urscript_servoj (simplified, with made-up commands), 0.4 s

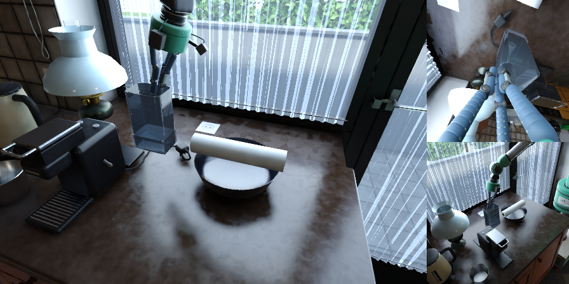R joints 20 22 32 67 10 40 -86, 897 -277 248, 34 -1 -94, -81 51 -30, 8. Torso joints 223. Camera 519 314 519, 27 -79 -55, -94 -33 1
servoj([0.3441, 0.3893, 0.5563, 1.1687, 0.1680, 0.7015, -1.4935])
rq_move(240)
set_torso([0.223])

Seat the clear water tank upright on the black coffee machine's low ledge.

servoj([0.3272, 0.4751, 0.5286, 1.0914, 0.1642, 0.7180, -1.4713])
rq_move(255)
